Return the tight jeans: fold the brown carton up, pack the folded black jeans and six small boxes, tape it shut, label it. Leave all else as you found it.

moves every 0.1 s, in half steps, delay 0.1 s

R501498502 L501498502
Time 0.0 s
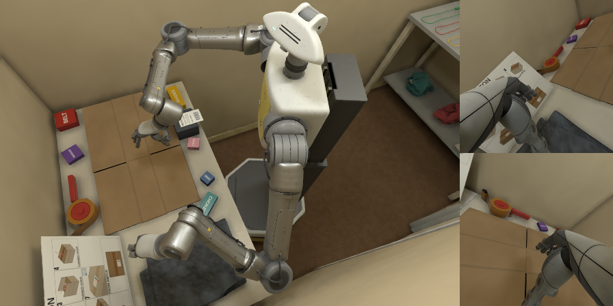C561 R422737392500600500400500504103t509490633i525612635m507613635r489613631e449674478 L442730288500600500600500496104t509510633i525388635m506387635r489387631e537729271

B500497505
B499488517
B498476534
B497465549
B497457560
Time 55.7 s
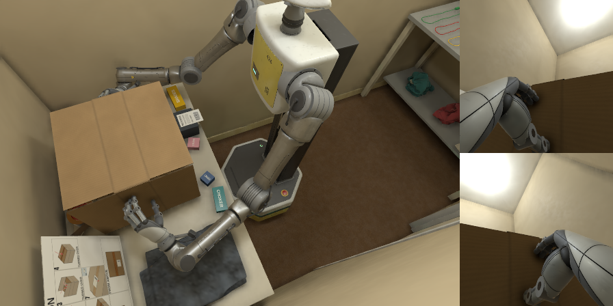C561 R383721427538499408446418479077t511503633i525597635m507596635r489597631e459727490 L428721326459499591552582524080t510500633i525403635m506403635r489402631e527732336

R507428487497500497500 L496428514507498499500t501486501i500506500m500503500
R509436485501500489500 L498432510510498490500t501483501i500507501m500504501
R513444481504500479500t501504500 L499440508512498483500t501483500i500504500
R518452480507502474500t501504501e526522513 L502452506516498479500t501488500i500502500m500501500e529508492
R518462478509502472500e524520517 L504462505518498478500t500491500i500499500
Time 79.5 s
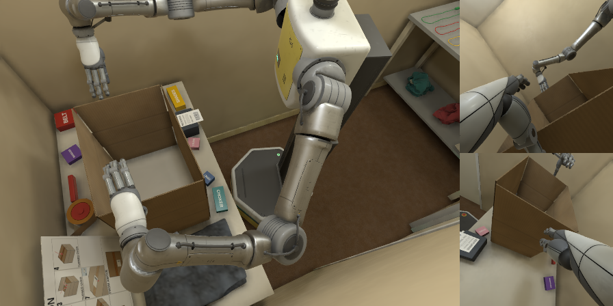C561 R385684438496598520516521403039t530605601i529655605m505666610r481657605e457645489 L435673315473577558534564431104t506539615i525358612m506357613r489357608e535677286

hold
Le496494498
Le506474485
Le511452473
Le512442470
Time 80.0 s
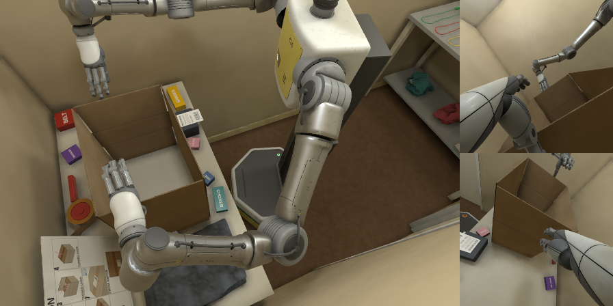C561 R385683439497598521515521403039t530605601i529655605m505666610r481657605e457645489 L435673315472577558534564431104t506539615i525358612m506357613r489357608e537674284

Le509438472
Le503454482
hold
hold
hold
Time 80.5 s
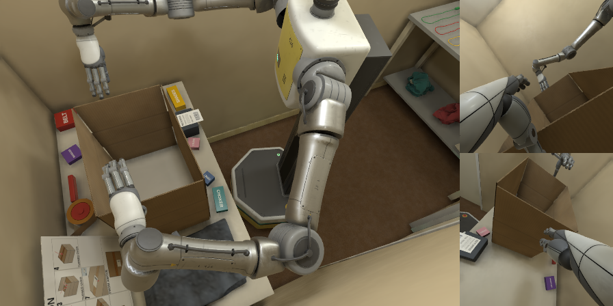C561 R385683439497598521515521403039t530605601i529655605m505666610r481657605e457645489 L435673315472577558534564431104t506539615i525358612m506357613r489357608e540662278

hold
R508494475500498500500 L493492523501498502500
R514488450500496500500 L481488544500496503500
R520492440 L477492555
R528498439 L477500560
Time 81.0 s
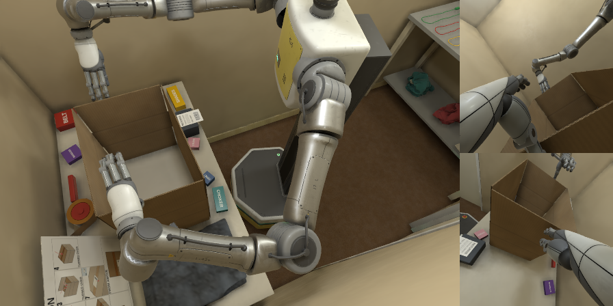C561 R387682432497598521517521404039t530605601i529655605m505666610r481657606e456644485 L432672321471577557534564431104t506539615i525358612m506357613r489357608e539663279

R531508444 L476510563499500498500e467508514
R530516448 L475518561495500497500e467504514
R528524452 L475528559489500496500e464502513
R526532453m502502498 L477536557485500494500
R524538460m503502498 L476540553481500492500
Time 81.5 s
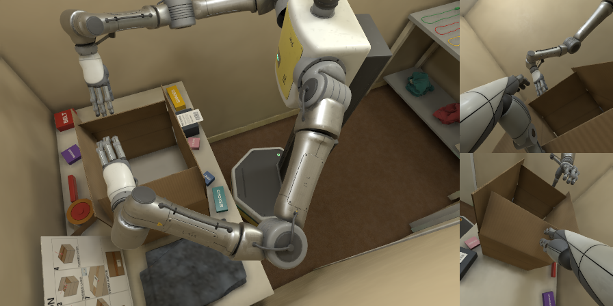C561 R393686417497598520516520403039t530605601i529655605m502665611r481657606e457648480 L425677336474581552536558428104t506539614i525358612m506357613r489357608e532663281

R522542464m504501498 L478544552477500490500
R519548469m504502497 L481548549477498490500
R517554473m505500499 L483550545478500489500
R515558480m505498502 L484552541478500489500
R512558490m505498502 L485556538477500490500
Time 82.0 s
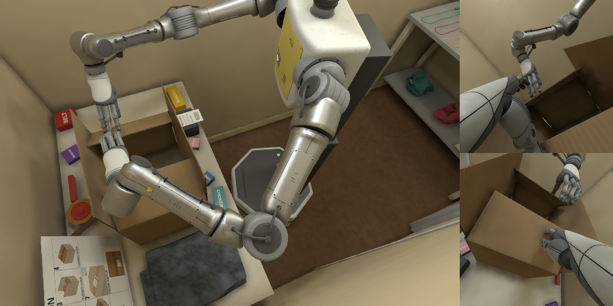C561 R397698408497598519516520403041t530605601i529655605m504669605r481657606e459655475 L420691347484593533542537417104t506540614i525358612m506357613r489357608e521661285

R507552497m504498502e507512487 L488560533478500492500
R504546502m503497504 L490562529480500491500
R502536506m502496506 L492564525478500489500
R502524509m501494508 L494564521480500491500
R497510518m499492510 L496560514481500492500
